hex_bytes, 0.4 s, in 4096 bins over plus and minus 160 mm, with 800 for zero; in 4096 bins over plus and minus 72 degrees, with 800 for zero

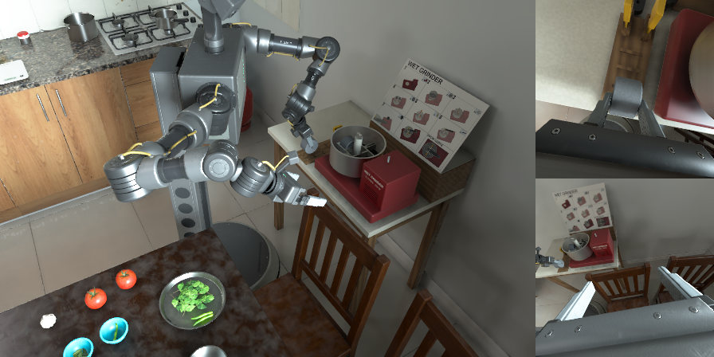R 98 813 849, 70 59 41, 54 -5 -84, 110. L 170 1220 1588, 35 91 20, 50 0 -87, 45. Base. Camera 1314, -1 67 74, 100 1 0

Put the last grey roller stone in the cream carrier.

800800800800800800000A7680B504800800800AF5800800800
